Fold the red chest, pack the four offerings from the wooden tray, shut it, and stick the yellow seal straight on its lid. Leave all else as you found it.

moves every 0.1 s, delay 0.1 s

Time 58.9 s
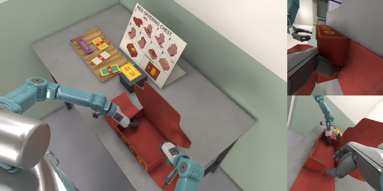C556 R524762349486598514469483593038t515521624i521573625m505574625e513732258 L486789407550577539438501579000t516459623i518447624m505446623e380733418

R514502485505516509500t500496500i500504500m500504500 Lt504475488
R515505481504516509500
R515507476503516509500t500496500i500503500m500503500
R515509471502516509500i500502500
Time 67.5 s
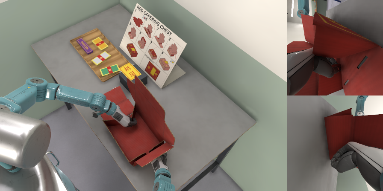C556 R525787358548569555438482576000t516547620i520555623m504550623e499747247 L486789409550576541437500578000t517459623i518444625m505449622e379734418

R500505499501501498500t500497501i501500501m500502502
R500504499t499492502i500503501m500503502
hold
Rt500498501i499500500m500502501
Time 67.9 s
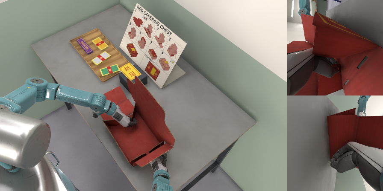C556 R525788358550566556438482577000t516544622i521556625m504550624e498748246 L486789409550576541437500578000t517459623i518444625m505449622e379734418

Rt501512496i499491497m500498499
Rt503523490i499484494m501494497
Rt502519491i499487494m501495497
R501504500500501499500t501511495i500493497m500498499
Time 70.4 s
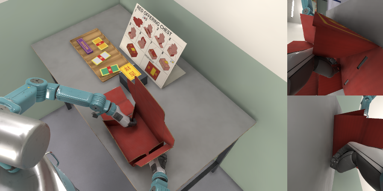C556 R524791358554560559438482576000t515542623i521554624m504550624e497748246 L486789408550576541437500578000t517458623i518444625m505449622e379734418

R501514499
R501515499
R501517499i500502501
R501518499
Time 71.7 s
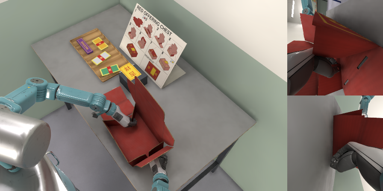C556 R525790356552563557439481577000t515542623i521556625m504551624e498747244 L486789408550576540437500578000t517458622i518444625m505449622e379734418

R512488472497507515500t500495501m500505501
R512488471497508517500t501494500i500504500m500506500
R512487470497507517500t501497500i500502500m500504500
R510483470496506517500t500495500i500504500m500505500
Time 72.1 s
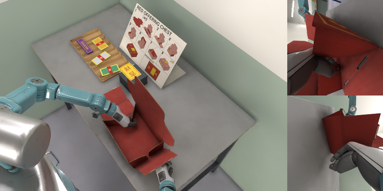C556 R530785344543575550451473583007t515536624i521558626m504558625e501741235 L486789408550576540438500578000t517458623i516444625m505449623e379734418

R508479471495504517500t500497500i500502500m500502500
R505472473493502517500t500494500i500505500m500504500
R503467475491500515500t500498500i500502500m500501500
R501464478490499514500t500494500i500506500m500505500
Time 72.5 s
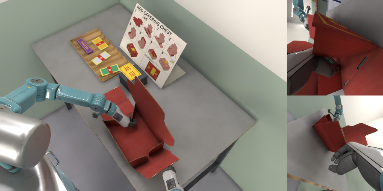C556 R533776332526587541464469588016t515531624i521562625m504563625e504732226 L486789408550576540438500578000t517458623i516444625m505449623e379734418

R498463482489499514500t500498500i500502500m500502500
R490463493488497513500t500494500i500506500m500506500
R483464505487495510500t500498500i500502500m500502500
R475468519486494506500t500494500i500506500m500506500
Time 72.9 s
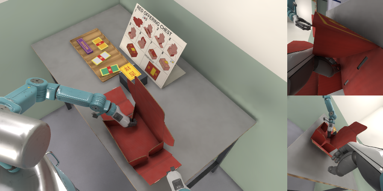C556 R530760324508596527467477592025t515527624i521567625m504567625e509721225 L486789408550576540437500578000t517458623i516444625m505449623e379734417

R470473530486493503500t500498500i500502500m500502500
R468479535488493502500t500495500i500505500m500505500
R467486535490494501500t500498500i500502500m500502500
R468496533492495501500t501496500i500503500m500503500
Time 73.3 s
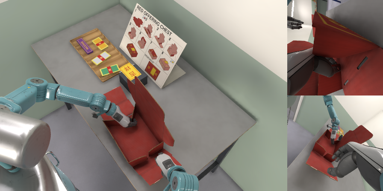C556 R518749333501600508460493591034t515523624i521571625m504571625e517721242 L486789408550576540438500578000t517458623i516444625m505449623e379734417

R470506531495496501500 Li504519491m500505497
R473514528498497500500i500502500m500502500
R475519525499498500500
R476520524500498500500t500499500
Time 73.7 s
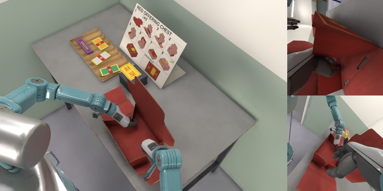C556 R505750346500600499454501589040t515519624i521574625m504574625e518724259 L486789408550576540438500578000t517458623i516444625m504449622e379734417

R479520522
R487513514
hold
hold
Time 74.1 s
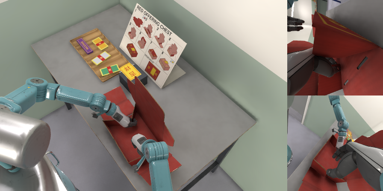C556 R496757354500600499453501588041t515518624i521575625m504575625e516728267 L486789408550577540437500578000t517458623i516444625m504449622e379734417

R501500500
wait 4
R501501500
Lt501478489
hold
hold
L499503499498504502500
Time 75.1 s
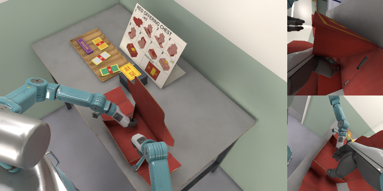C556 R496757354500600499453501588042t515518624i521575625m504575625e516728266 L486789408550577540437500578000t517458623i516444625m504449622e379734417

R501500501 L498500501498507503500e506483510
L496497505498508503500
L494494506498507503500
L491493508498504503500
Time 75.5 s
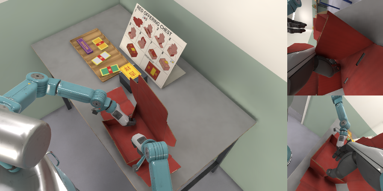C556 R496757354500600499453501588042t515518624i521575625m504575625e516728267 L484788409550579534444500583000t517457622i516444625m504448622e381728421

L489494510498502502500t500479490m500506496
L488496512498501502500
L488497513
L489497514499500502500
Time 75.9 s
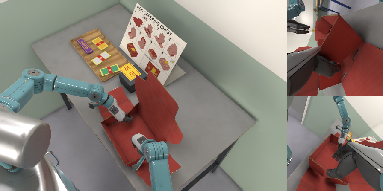C556 R496757354500600499453501588042t515518624i521575625m504575625e516728267 L479786413549582530447500585000t516457622i517445624m503447623e378725423

L490498514
L494499510i503516493m502509495
hold
hold
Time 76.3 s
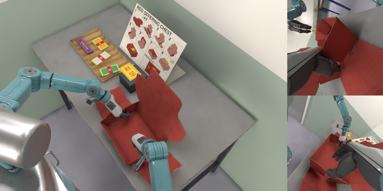C556 R496757354500600499453501588042t515518624i521575625m504575625e516728267 L476785417548583530447500585000t515458623i518446624m504446623e374723423

L500501500i502514494m500510495
hold
R499506499t500502500i500499500m500499500
R498517497500499500500t500507499i499495499m500497499
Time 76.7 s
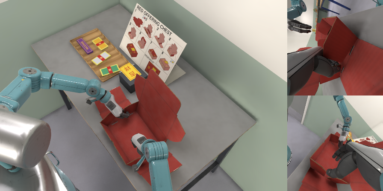C556 R496757354500600500453501588042t515518624i521575625m504575625e516728267 L476785417548583530447500585000t516458623i522447624m504446623e374723423

R497524496t500505500i500495500m500495500 Lt502477489i498513495
R497524497t500508499i500495499m500497499
R498521498501500501500t500499500i500500501m500499500
R499518499t500499500i499500500
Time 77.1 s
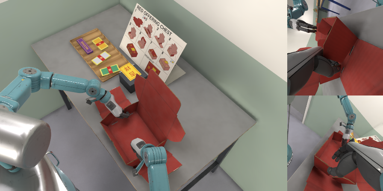C556 R495766353500600500452500588030t515525624i521570625m504571625e514732264 L476785417548583530447500585000t516458623i521446625m504446623e374723423

R500517500500500500500t500506499i500495499m500497500
R499516501t500500501i500497500m500499501
R499513500t500502501i500496501m500496501 Lt503477489i499513494m500511494
R500508500t500501501i500498501m500496501
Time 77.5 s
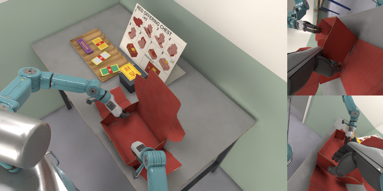C556 R495773353500600500452500588027t515526624i521567625m504570625e512735263 L476785417548583530447500585000t516458623i521446625m504446623e374723423

R501504500t500504500i500495500m500494500
Ri500498499m500497499
Rt500508498i500493498m500497498
Rt500501500i500497500m500497500
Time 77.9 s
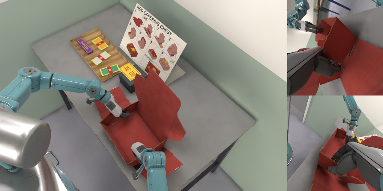C556 R495775353500600500452500588019t515529624i521563625m504564625e511735263 L476785417548583530447500585000t516459623i520447624m502447623e374723423

Rt500503500i500497500m500496500
Ri500499501m500497501
Rt500508498i500496499m500498499
Rt500501500i500500501m500499500 Lt504477489m503511494
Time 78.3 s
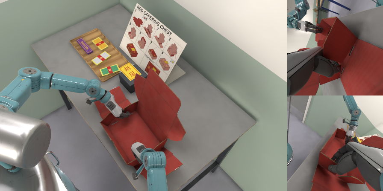C556 R495775353500600500452500588012t515533624i521559625m504560625e511735263 L476785417548583530447500585000t516459623i520447624m502447623e374723423

Rt500504499i500497499m500498499
Rt501509498i500494498m500496499
Rt502518494i499487495m500493498
Rt502520491i499487494m501493497
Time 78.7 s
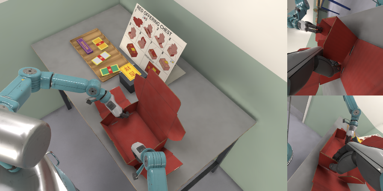C556 R495775353500600500452500588001t516540623i521555624m504557624e511735263 L476785417548583530447500585000t517459623i520447624m506447623e374723424

Rt501513494i499490496m500496498
Rt502516493i500487495m500494498
Rt502520491i500485494
Ri499485493m501493497 Lt504476488
R503503503t502522490i498484493m501493497
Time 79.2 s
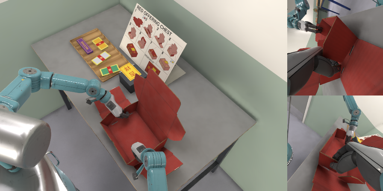C556 R495775353500600500452500588000t516541622i522553624m504555624e511736263 L476785417548583530447500585000t517459623i520447624m506447623e374723424

R506505506t502523490
R507507506
R507509505
R506511504
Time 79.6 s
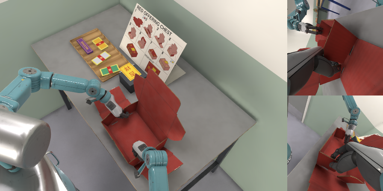C556 R497776355499600500452499588000t518540623i528551624m505554624e511736264 L476785417548583530447500585000t517459623i520447624m506447623e374723423

R505512503
R505513502t501524488m500492496
R504514501 L500501500t505476488m499512493
L497505499502499497500
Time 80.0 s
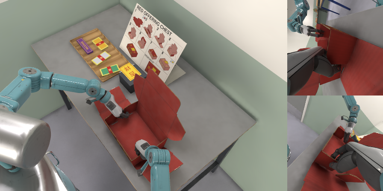C556 R499778357499600501452499588000t517540623i527551624m504555624e511736267 L476785417548583530447500585000t517459623i520447624m506447623e374723423

R499508498 L495509499504499494500
Ri492486493 L495510499504499493500
L497509500503499495500
Rt503524488i492485492 L499509500502500496500
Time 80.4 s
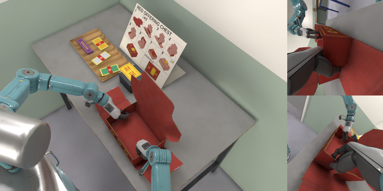C556 R500779358499600501452499588000t516540623i528551624m504555624e510736267 L475787416553578534446500584000t516459623i520447624m502447623e371725423

L499508500502500497500
L499507501501499498500t506475488i500511495m503512493
Rt506524489i497485493
hold
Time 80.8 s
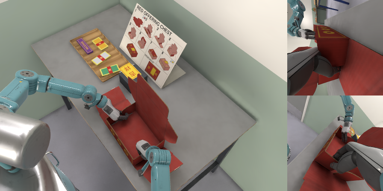C556 R500780357499600500452499588000t514541622i521552624m504555624e510736267 L474788416556575536446500584000t516459623i520447624m501447622e370726422

hold
Rt503512495i499492497m500496498
R500504499t499500500i499500500m500499500
Rt500499500i499501500m500501500
R500502500i499500500
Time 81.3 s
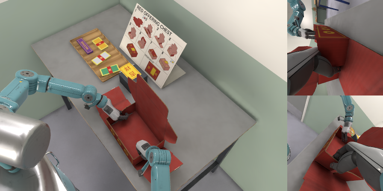C556 R500780357499600501452499588000t514540623i522553624m504555625e510736267 L474788416555576536446500584000t517459623i521447624m502447622e370726422

R500496500500499500500i500500499m500501500
R500489500 Li499512495m503513492
R501482501500498500500t500494500i501507500m500506500
R501477500499498500500t501495500i500505500m500504500 Lm502512493
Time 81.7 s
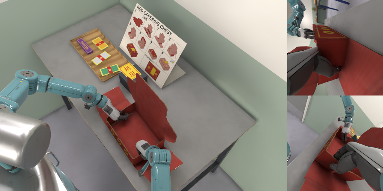C556 R500778357499600500451499587002t514539623i522555624m504556625e511736267 L474788416555576536446500584000t517459623i521447624m503448622e370726422

R502474499500498500500t501490501i500511501m500510500 Lm498509495
R503473498501499501500t501495501i499505501m500504500
R508474494503502503500t500491501i499508501m500508500 Lt505475487m501511494
R514475489505506505500t500496501i500503500m500502500
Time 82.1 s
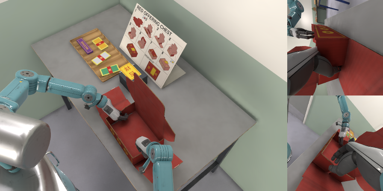C556 R500767357499600501449499586019t515531623i522565625m504565625e513732268 L474789416555575536446500584000t518459623i521447624m505447622e370726422

R520478483507510507500t500491500i500508500m500507500 Lm499510495
R524480479509513508500t500497500i500502500m500502500 Lm497508496
R525484476509514509500t500493500i500506500m500507500
R524488473509514510500t500497500i500502500m500502500 Lt505475488m498510495
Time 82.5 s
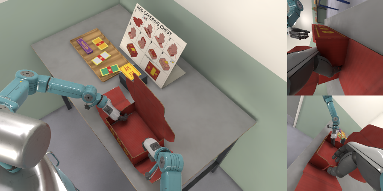C556 R508757350491599511461486591032t515523624i521571625m504571625e515730256 L474789416555575536446500584000t519459623i521447624m507447622e370726422

R523494470510514511500t500492500i500507500m500507500e491496454
R521499467510513512500t500497500i500502500m500502500 Li499513494m500511494
R519505464509512512500t500493500i500507500m500507500 Lm501512493
R518510462509511512500t500498500i500502500m500502500
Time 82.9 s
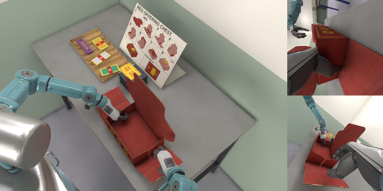C556 R517754339479594528484469594044t515517624i521576625m504576625e511729237 L474789416555576536446500584000t518459623i521447624m503447622e370726422

R516515462509511512500t500493500i500507500m500507500
R514520464509511513500t500498500i500502500m500502500 Lt506474487m503513492
R511531472508509512500t500493500i500507500m500507500
R506542482508508511500t501498500i500502500m500502500
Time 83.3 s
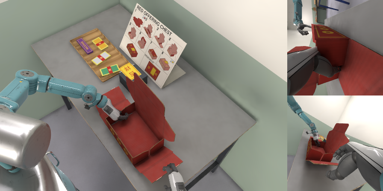C556 R523759323469584544505455589054t515512624i521581625m504582625e503728221 L474789416555575536446500584000t518459623i521447624m503448622e370726422

R501547493506506509500t501495500i500505500m500505500 Lm500510495
R498545500504504507500
R498529502502502504500t500497500
hold
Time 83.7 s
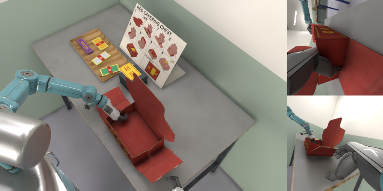C556 R525776319462575555520449584063t515508624i521586625m504586625e493740222 L474789416555575536446500584000t519459623i522447624m505448622e370726422

R500501501
hold
hold
hold
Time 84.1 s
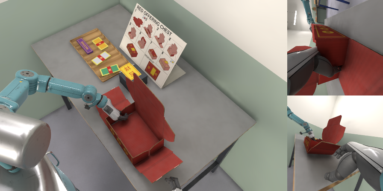C556 R524779319462574555521449583065t515507624i521587625m504587625e492742223 L474789416555575536445500584000t519459623i522447624m505448622e370726422

L500505498503501500500e502498501
L501505497506501500500e503497502
Re502497498 Le502499500
L499505499502500499500
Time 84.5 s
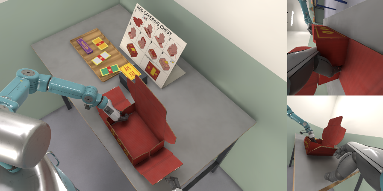C556 R524779319462574555521449583065t515507624i521587625m504587625e493742223 L475788416555574539446496584000t519459623i522447624m505448622e371725423

L499505500
hold
hold
R494497511500499499500
R487494522501499498500
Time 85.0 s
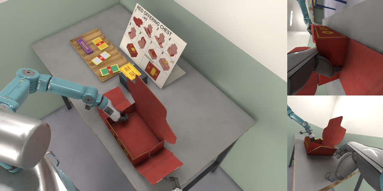C556 R524779319462574555521449583065t515507624i521587625m504587625e493741223 L475788416554574539446495584000t519459623i522447624m505448622e371724423

R485489527501498497500
R486486526501496496500
R489481524501495495500
R490479522500494494500
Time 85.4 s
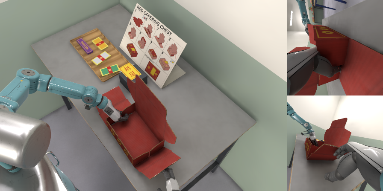C556 R519775329463575555516447583065t515507624i521587625m504587625e495742226 L475788416554574539446495584000t519459623i522447624m505448622e371724423

R489480523500494493500
R488483526500493493500m501500500
R487485528500492493500e515497520
R488487528500492493500t500501500i500499500m500499500 Lt505474487i498514493m500509495
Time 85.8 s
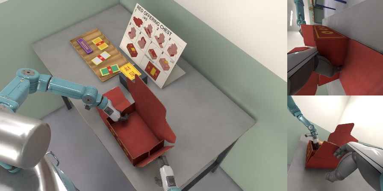C556 R514767339466578552503446584065t515507624i521587625m504587625e499741231 L475788416555574539446495584000t519459623i522447624m505448622e371724423

R488490529500491492500
R488493528499490491500
R492497518499493494500 Li500512495m500508496
Ri500501500
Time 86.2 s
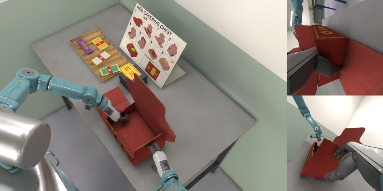C556 R508763350468582547486447584064t515507624i521585625m504587625e505740242 L475789416555574539446495584000t519459623i520447624m505448622e371724423

R500501501i500502500
Li499514494
hold
hold
R496504512500494496500 Li498515493
